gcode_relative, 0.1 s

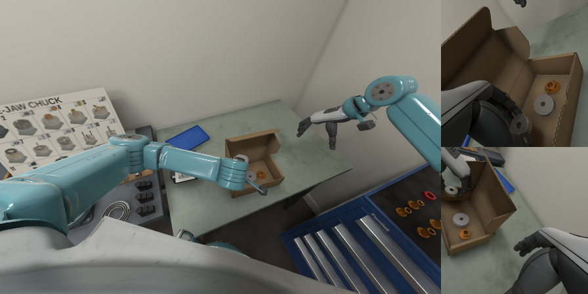R 542 -229 214, -12 -18 -98, 56 80 -22, 96, tips 15 -10 124, 21 104 125, 4 103 125. L 396 12 98, -1 0 -100, -100 3 1, 28, tips 15 -24 124, 22 -67 126, 4 -66 125. Base. Head 14 52. Camera 122 18 615, 60 15 -79, 24 -97 0

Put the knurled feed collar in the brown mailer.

T1 G91 G1 X0.0 Y0.0 Z0.0 A0.0 B0.0 C0.0 S95.9
T2 G91 G1 X4.9 Y0.5 Z-20.4 A0.1 B0.0 C1.2 S12.9
